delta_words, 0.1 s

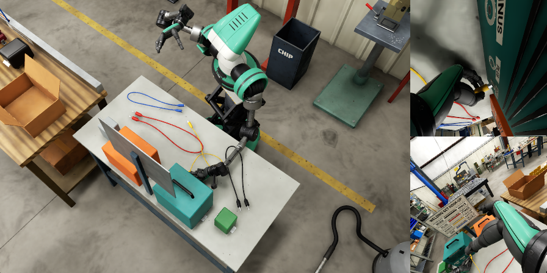R -188 1319 1248, 11 36 -93, -99 -3 -13, 96, tips 15 -12 123, 21 106 124, 4 106 125, -13 107 122, -28 104 102. L -109 1879 801, -98 8 21, -8 -100 5, 12, tips 14 -34 124, 23 -60 125, 6 -61 125, -10 -43 56, -22 -42 51. Base. Camera 1936, -1 87 49, 100 1 0

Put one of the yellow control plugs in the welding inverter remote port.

R right 0 L left 2 up 1 near 3 close 12t502478492i499510497m500511495r500500500l500500500 B500500500
